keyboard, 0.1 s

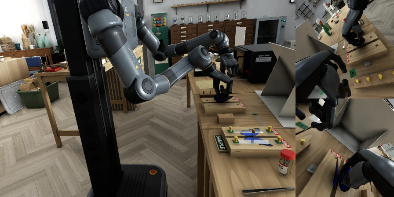R 318 336 849, 0 100 -3, 97 -1 -25, 0, tips 16 38 124, 24 57 125, 6 44 69, -13 41 62. L 394 300 996, 1 100 0, -21 0 98, 7, tips 17 -29 108, 25 -61 110, 6 -44 68, -13 -41 61. Base. Camera 395, -3 35 94, 100 8 0

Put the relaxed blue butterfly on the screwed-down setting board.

L> x7
